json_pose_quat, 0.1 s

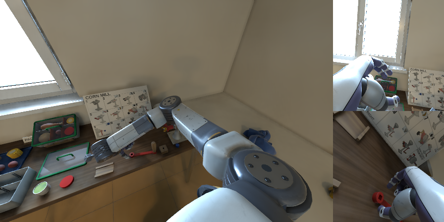R 531 -126 46, -17 -30 -94, 87 -50 0, 28, tips 15 17 125, 15 77 125, 6 44 74, -10 41 66, -21 39 60. L 439 264 339, 51 -72 -47, -80 -20 -57, 48, tips 15 -15 124, 24 -78 125, 6 -79 126, -10 -40 66, -21 -39 59. Head -40 38. Camera 116 -56 624, 60 -51 -61, -64 -76 0
{"right": {"position": [0.531, -0.126, 0.046], "rotation": [0.088, 0.852, 0.493, -0.151], "gripper": 0.028, "thumb": [0.015, 0.017, 0.125], "index": [0.015, 0.077, 0.125], "middle": [0.006, 0.044, 0.074], "ring": [-0.010, 0.041, 0.066], "little": [-0.021, 0.039, 0.060]}, "left": {"position": [0.439, 0.264, 0.339], "rotation": [0.067, 0.580, -0.629, 0.513], "gripper": 0.048, "thumb": [0.015, -0.015, 0.124], "index": [0.024, -0.078, 0.125], "middle": [0.006, -0.079, 0.126], "ring": [-0.010, -0.040, 0.066], "little": [-0.021, -0.039, 0.059]}, "head": [-0.701, 0.658]}

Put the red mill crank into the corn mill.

{"right": {"position": [0.530, -0.126, 0.037], "rotation": [0.089, 0.850, 0.497, -0.150], "gripper": 0.027, "thumb": [0.015, 0.018, 0.125]}, "left": {"position": [0.440, 0.263, 0.339], "rotation": [0.068, 0.580, -0.629, 0.513], "thumb": [0.016, -0.015, 0.124]}, "head": [-0.699, 0.658]}
